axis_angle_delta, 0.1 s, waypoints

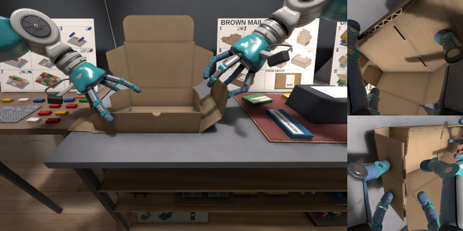R 482 -113 113, 1 63 -78, 71 54 45, 62, tips 0 -38 123, 37 0 123, 0 37 123, -38 0 123. L 485 163 51, 1 -58 -81, -13 81 -58, 121, tips 0 60 125, 79 0 120, 0 -74 123, -76 0 122. Base. Head 0 36. Camera 163 0 241, 81 0 -58, 0 -100 0

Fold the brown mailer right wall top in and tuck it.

right position: 0.2 1.7 0.7; rotation: 1.00 0.00 0.02 2.6; gripper: 6.1; thumb: 0.0 0.0 0.0; index: 0.0 0.0 0.0; middle: 0.0 0.0 0.0; ring: 0.1 0.0 0.1
left position: -0.1 0.0 -1.5; rotation: -0.93 0.35 0.10 1.5; gripper: 12.6; thumb: 0.0 1.4 -0.3; index: -0.6 0.0 0.2; middle: 0.0 0.1 0.1; ring: 0.3 0.0 0.1
base: 0.0 0.0 0.0
head: 0.1 -0.1
